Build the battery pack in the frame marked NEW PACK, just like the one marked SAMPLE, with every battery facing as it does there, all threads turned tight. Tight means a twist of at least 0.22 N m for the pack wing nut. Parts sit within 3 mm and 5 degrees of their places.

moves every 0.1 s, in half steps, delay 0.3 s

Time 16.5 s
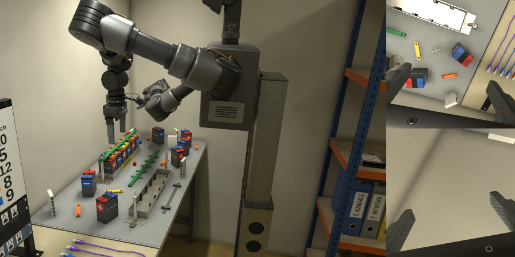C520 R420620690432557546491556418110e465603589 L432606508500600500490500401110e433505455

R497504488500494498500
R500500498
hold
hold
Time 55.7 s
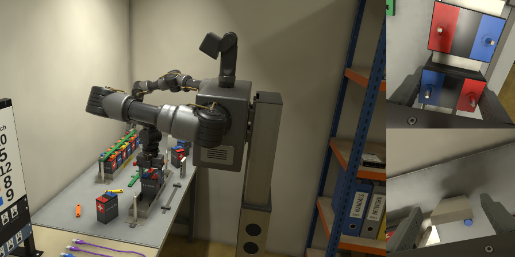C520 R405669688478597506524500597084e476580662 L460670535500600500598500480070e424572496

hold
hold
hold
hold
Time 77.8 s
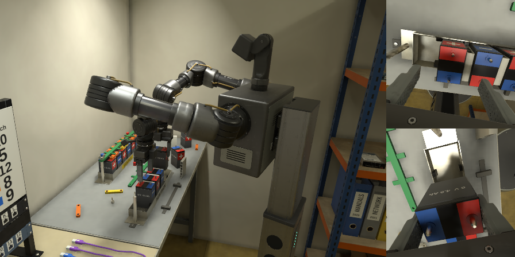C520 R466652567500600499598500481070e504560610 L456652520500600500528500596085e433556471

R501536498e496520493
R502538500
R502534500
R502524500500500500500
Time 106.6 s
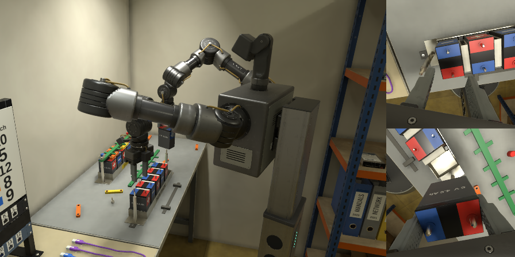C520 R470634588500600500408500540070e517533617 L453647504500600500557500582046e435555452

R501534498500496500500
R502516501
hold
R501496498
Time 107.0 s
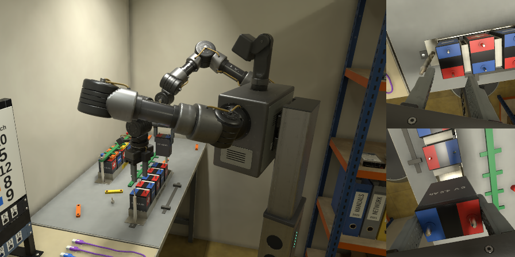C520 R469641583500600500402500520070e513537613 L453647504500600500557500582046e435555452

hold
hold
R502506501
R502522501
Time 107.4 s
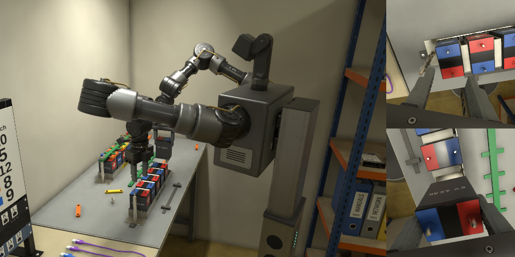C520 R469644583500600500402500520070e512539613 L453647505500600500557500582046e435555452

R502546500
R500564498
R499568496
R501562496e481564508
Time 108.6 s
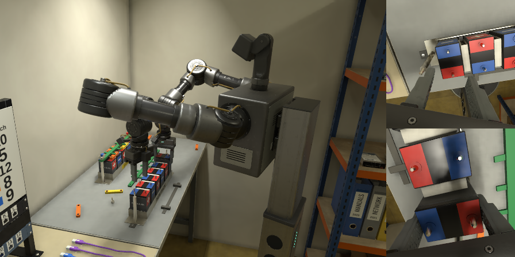C520 R469669582500600500402500520070e505562615 L453647504500600500557500582046e435555452

hold
hold
hold
R500498500 L499500504
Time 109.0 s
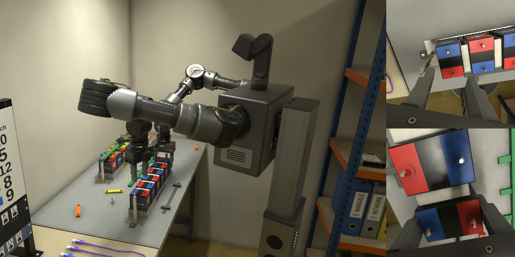C520 R469672582500600501402500520074e504564615 L454647504500600500557500582046e435555452

R502482500 L498502517500500502500
R502460500 L492506537503500503500
R500428500 L484514572506500507500
R502404508500504500462 L475520602509500510500
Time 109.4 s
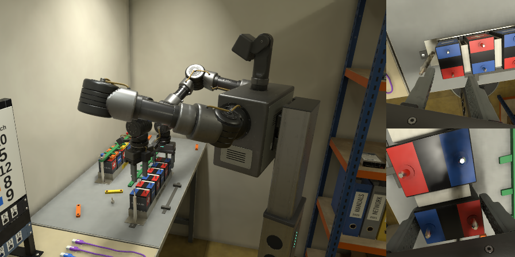C520 R469672582500600500402500520082e505564615 L453647505500600500557500582046e435555453

R511402528500522500500 L470526626509500514500e494512614
R525420556498546500500 L468528635510500516500
R536452584498570500500 L467530641512500518500
R544480601500582500500 L467532641512500518500
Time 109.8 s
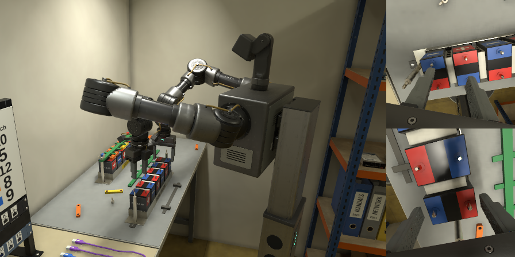C520 R469658582500600500402500521071e508552618 L450650519495600504557500582046e433557468

R546508608500590498500 L467534639512500516500
R546522608500592498500 L464536638512500516500
R548532608500592500500e561530584 L464536638512500516500
R548534610500592500500e563528578 L467536639512500518500
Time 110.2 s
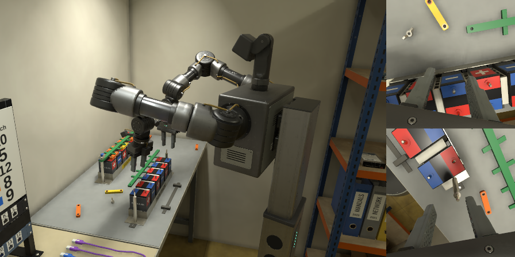C520 R476650598499600500421499562044e519550634 L444656545484598510557501582046e434562490

R548536610500592500500 L467534639512500518500
R548534610500592500500 L466536637514500517500
R546534608502592500500 L466536637514500517500e553544596
R545534606500592500500 L466536635512500518500
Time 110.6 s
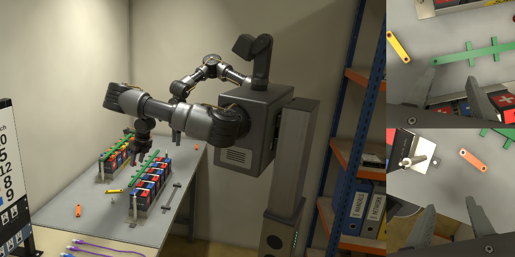C520 R485656618500600499471500596044e531556650 L437663571475595517557501582046e440570510

R545536606500592500500 L467532631512500516500
R548536608500592500500 L471530620509500514500
R548536608500590500500 L477522596509500512500
R547534606502590500500e559530531 L484514565507500511500e548546540
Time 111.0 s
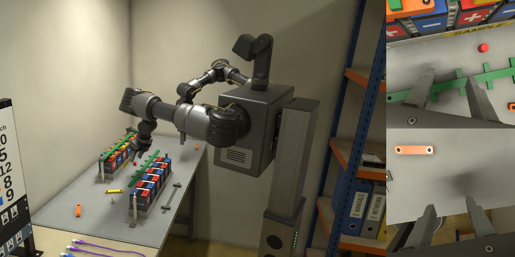C520 R493662639499600500530501595044e544564661 L431670596465591524557500582046e452579528

R547534606502592500500e556530528 L489506531
R545532605502592500500e548530522
R543532603500588500500e545536518
R541530595500580500500e536528514
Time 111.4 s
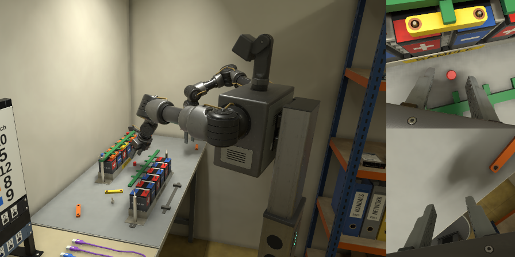C520 R502669660500600500579500562044e556570668 L427674613459587528557500582046e462588538

R534524574500562500500e527524510
R522516550500542500500
R512508524500522500500
hold
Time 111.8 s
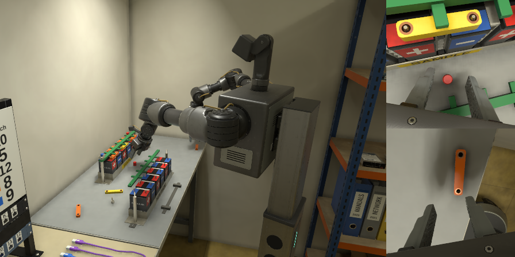C520 R510676679500600499600500510044e563576671 L427674613459587528557501582046e462588538

R498498500
hold
hold
hold
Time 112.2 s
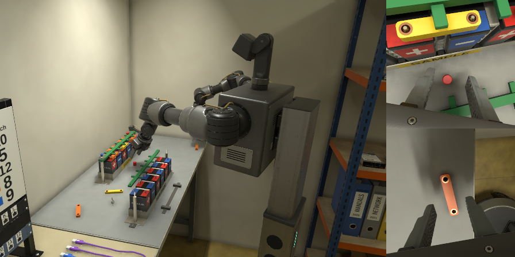C520 R512677683500600499600500495044e564577671 L426674613459587528557501582046e462588538

hold
R499498496 L498500499
hold
hold
R500500500
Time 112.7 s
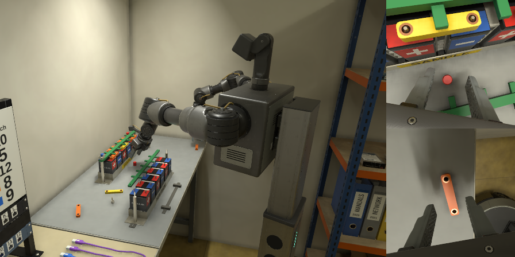C520 R512677683500600499600500496044e564577671 L426674613459587528557501582046e462588538

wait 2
L500516500502504500500
L500534500502506500500
L500554500500508500500
L502558500500506500500
L502546500e511540502
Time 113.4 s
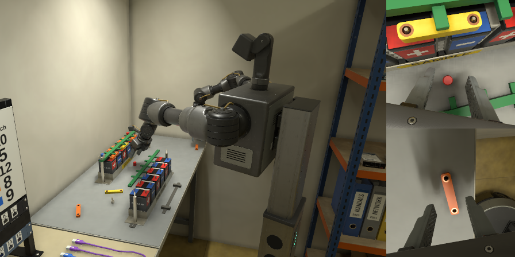C520 R512677683500600499600500496044e564577671 L426676613459586529558500581046e462590538

L500528500e505530497
Le501516498
hold
hold
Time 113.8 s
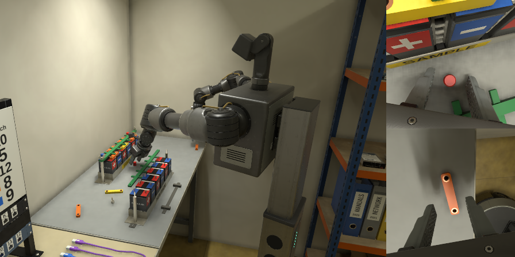C520 R512677683500600499600500496044e564577671 L426686613460587530561500579046e464598538

L502500500500500500467
hold
hold
L500500498
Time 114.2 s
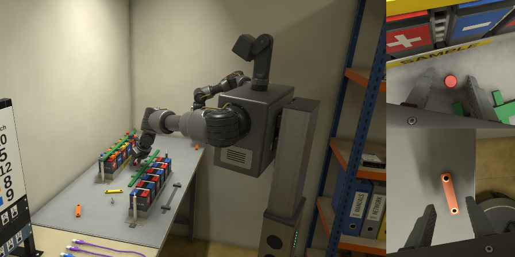C520 R512677683500600500600500496044e564577671 L426686614460586531561500579046e464598538

hold
hold
L500498500500500500495
L500486500
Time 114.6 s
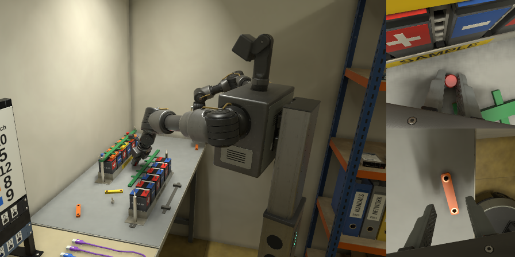C520 R512677683500600500600500496044e564577671 L426686613460586531561500579017e464598538

L503472497
L520450481
L543434463500502500500
L561424447500504498500
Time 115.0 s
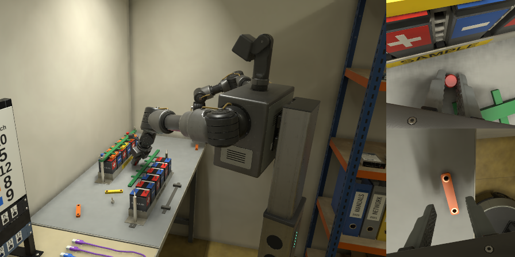C520 R512677683500600499600500496044e564577671 L426684613460586531561500579017e462596537

L573422436500506498500
L581422432
L583424431498504500500
L585426431498504500500
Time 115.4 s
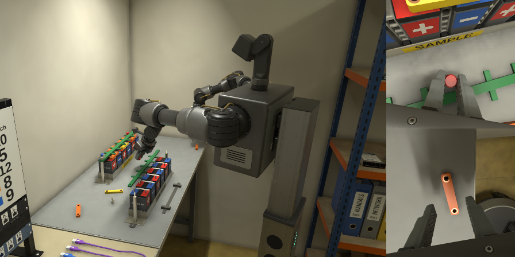C520 R512677683500600499600500496044e564577671 L436671605461586532562499578017e452585528

L585434431498506500500e495428489
L577452435e506422499
L566472441498504499500e520424514
L548494458e518454514
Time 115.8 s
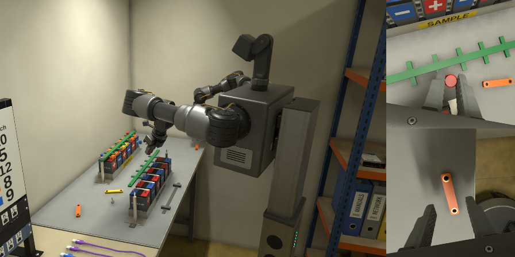C520 R512677683500600499600500496044e564577671 L452657592462586533565499576017e448574523

L527504475e510478508
L512508489
hold
hold
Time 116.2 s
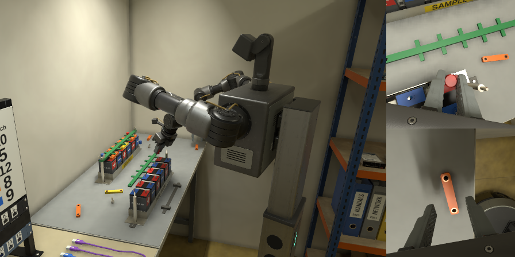C520 R512677683500600499600500496044e564577671 L462654584463587533566500575017e450563524

hold
hold
hold
L500494500503500503500
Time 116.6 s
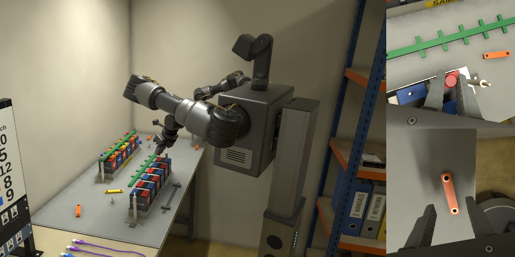C520 R512677683500600500600500496044e564577671 L462655583463587533566500575017e450563525

L500490500506500507500
L500492500509498510500
L500498502511498514500e520490522
L500506500509498512500e525488527
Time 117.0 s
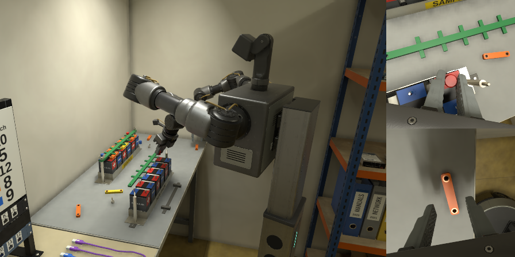C520 R512677683500600499600500496044e564577671 L462654583461586534566500575017e451563525

L498508500506498509500
L500508500e513492513
Le508496508
hold
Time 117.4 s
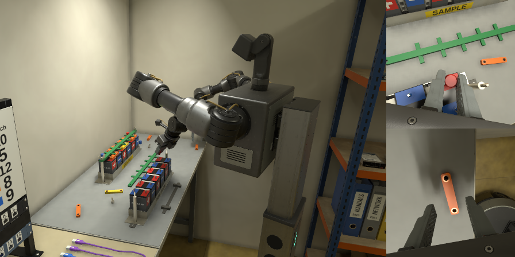C520 R512677683500600499600500496044e564577671 L462654584455580539565501576017e454561529

hold
hold
R500512500502500500500 L498504499500500502500
R500524500 L498510500
R500536500 L498516500
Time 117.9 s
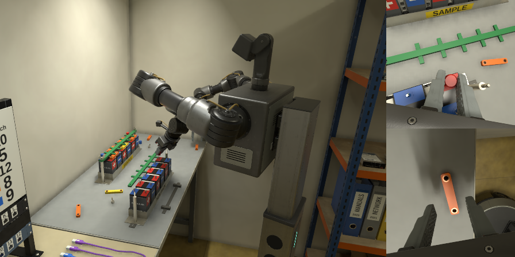C520 R512677683500600500600500496044e564577671 L462655584454580539565500576017e455561530

R500540502 L498520500
R500540500 L498520500
R502534500 L498518500
R500524500 L498514500
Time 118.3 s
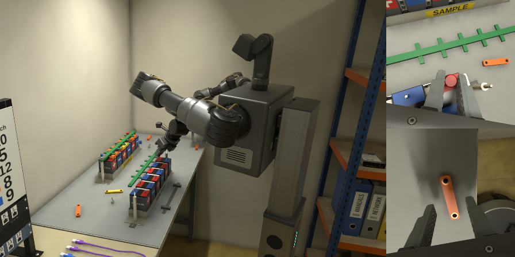C520 R512682683500600500600500496044e563579671 L462657584453580539565501576017e455562530

R500516500500500500467 L498510500500500500513
hold
hold
hold
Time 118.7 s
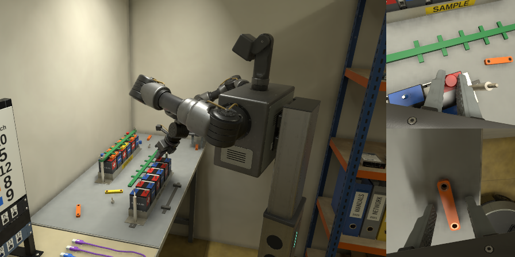C520 R512688683500600500600500496044e562584670 L462660584453580539565501576017e455565531

hold
hold
R500498500 L500496500
R500486500500500500495 L500484500
